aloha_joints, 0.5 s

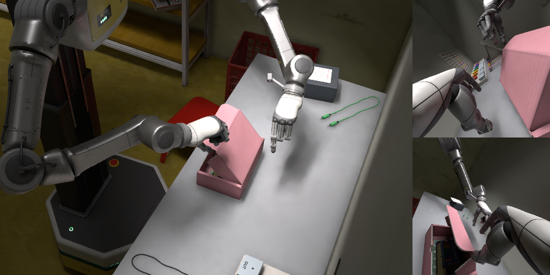R joints 15 61 -46 128 30 -25 25, 528 -169 1058, 27 34 -90, 60 67 44, 28, tips 13 19 134, 16 79 135, 7 47 80, -11 43 71. L joints 65 29 -94 56 -14 37 73, 681 -41 987, 6 -35 -94, -1 94 -35, 49, tips 11 -6 134, 16 -96 136, 7 -47 80, -11 -44 71. Torso joints 912. Base. Camera 810 -1096 2152, -21 63 -74, 93 35 3
[1.139, 0.502, -1.646, 0.974, -0.237, 0.644, 1.268, 0.47, 0.011, -0.006, 0.134, 0.016, -0.096, 0.136, 0.007, -0.047, 0.080, -0.011, -0.044, 0.071, 0.267, 1.072, -0.803, 2.241, 0.524, -0.442, 0.431, 0.27, 0.013, 0.019, 0.134, 0.016, 0.079, 0.135, 0.007, 0.047, 0.080, -0.011, 0.043, 0.071, 0.912, 0.000, 0.000, 0.000]

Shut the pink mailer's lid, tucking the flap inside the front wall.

[1.131, 0.232, -1.781, 0.517, -0.181, 0.842, 1.247, 0.47, 0.011, -0.006, 0.134, 0.016, -0.096, 0.136, 0.007, -0.047, 0.080, -0.011, -0.044, 0.072, 0.277, 0.766, -0.729, 2.314, 0.218, -1.012, 0.716, 0.22, 0.014, 0.024, 0.134, 0.017, 0.079, 0.135, 0.007, 0.047, 0.081, -0.011, 0.044, 0.071, 0.912, 0.000, 0.000, 0.000]
